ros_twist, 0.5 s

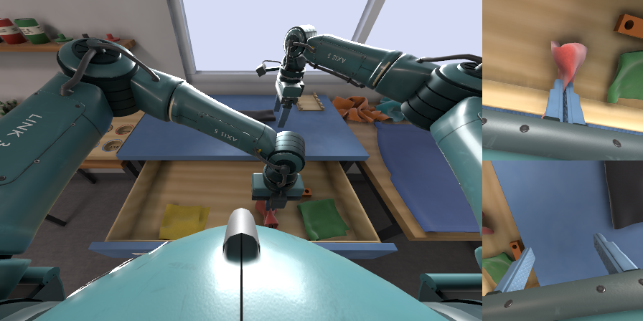R 585 -129 900, 0 7 -100, 100 0 0, 85. L 306 -80 797, 0 0 -100, -1 -100 0, 3. Base. Head 0 49. Camera 107 0 1212, 66 0 -75, 0 -100 0

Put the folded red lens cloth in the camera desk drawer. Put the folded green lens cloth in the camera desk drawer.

right_twist: {linear: {x: 0.000, y: 0.000, z: 0.000}, angular: {x: 0.00, y: 0.00, z: 0.00}}
right_gripper: {position: 0.085}
left_twist: {linear: {x: -0.002, y: 0.087, z: -0.028}, angular: {x: -0.12, y: -0.01, z: 0.00}}
left_gripper: {position: 0.004}
cmd_vel: {linear: {x: 0.000, y: 0.000}, angular: {z: 0.000}}
head: {pan: 0.00, tilt: 0.00}
